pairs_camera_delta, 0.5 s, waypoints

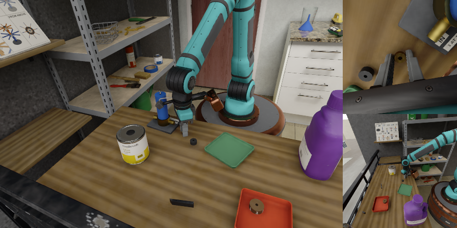R 51 68 826, 8 82 57, -22 -54 81, 23. Camera 542, -9 -82 -57

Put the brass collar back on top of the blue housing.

position x=-2 y=-17 z=-11 rotation rx=+0.0 ry=+0.0 rz=+0.0 grip=-11
